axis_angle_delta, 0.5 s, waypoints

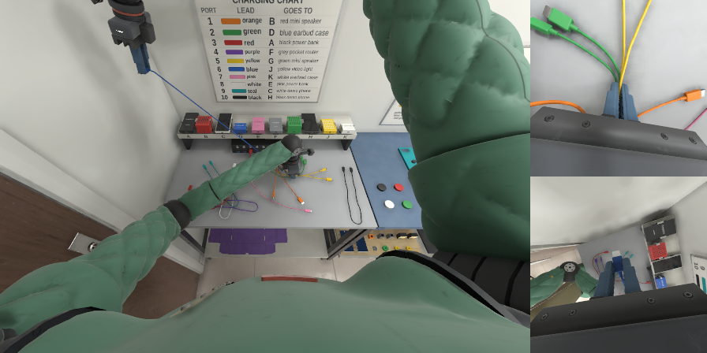R 761 244 1290, 6 25 -97, 97 -24 0, 15. L 628 -232 818, -1 -17 -99, -99 11 0, 3. Base. Head -9 54. Camera 138 -12 1548, 57 -9 -82, -16 -99 0

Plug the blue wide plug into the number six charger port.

right position: 0.0 0.1 0.2; rotation: 0.94 -0.28 0.18 0.2; gripper: 0.0
left position: -0.1 -0.2 -0.3; rotation: -0.95 0.30 -0.09 0.5; gripper: 0.0
